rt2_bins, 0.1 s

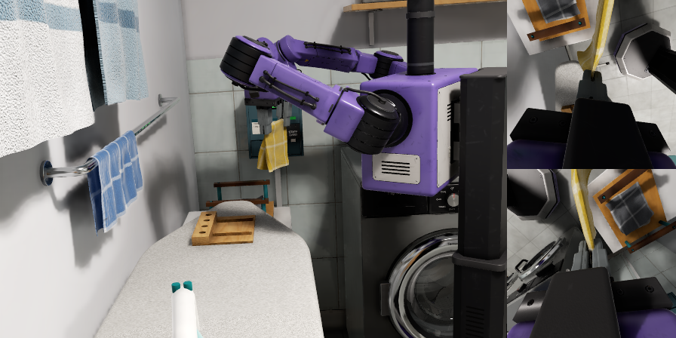R 511 -122 337, 4 11 -99, 99 15 6, 9. L 493 2 339, 8 -12 -99, -99 -15 -6, 3. Base. Camera -426 1341 612, 57 -79 -23, -82 -57 -7

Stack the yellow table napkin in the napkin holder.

0 140 124 125 129 124 135 242 137 124 125 129 123 135 244 128 128 128
